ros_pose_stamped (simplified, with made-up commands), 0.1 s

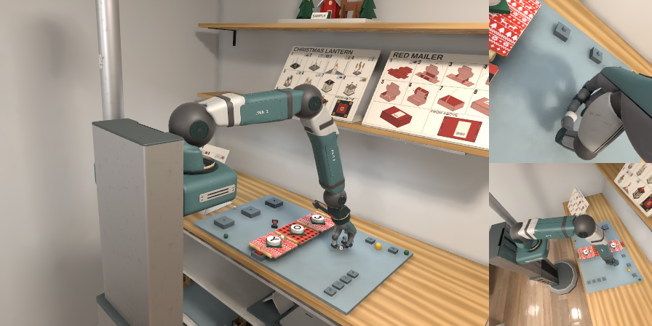R 607 -163 899, -18 6 -98, 93 -30 -19, 2, tips 18 34 106, 18 58 108, 6 44 67. Base. Camera -484 -718 1582, 68 66 -30, 71 -70 5
pose: {position: {x: 0.6068, y: -0.1628, z: 0.8991}, orientation: {x: -0.805, y: -0.586, z: 0.056, w: 0.076}}
gripper: {position: 0.0024}
thumb: {thumb_x: 0.0178, thumb_y: 0.0337, thumb_z: 0.1062}
index: {index_x: 0.0183, index_y: 0.0583, index_z: 0.1079}
middle: {middle_x: 0.0063, middle_y: 0.0440, middle_z: 0.0671}
base: {forward: 0.0000, left: 0.0000, turn_left: 0.000}

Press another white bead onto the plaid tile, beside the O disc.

pose: {position: {x: 0.6070, y: -0.1631, z: 0.8990}, orientation: {x: -0.739, y: -0.666, z: 0.102, w: 0.033}}
gripper: {position: 0.0000}
thumb: {thumb_x: 0.0178, thumb_y: 0.0353, thumb_z: 0.1055}
index: {index_x: 0.0185, index_y: 0.0554, index_z: 0.1066}
middle: {middle_x: 0.0063, middle_y: 0.0442, middle_z: 0.0676}
base: {forward: 0.0001, left: 0.0000, turn_left: 0.000}
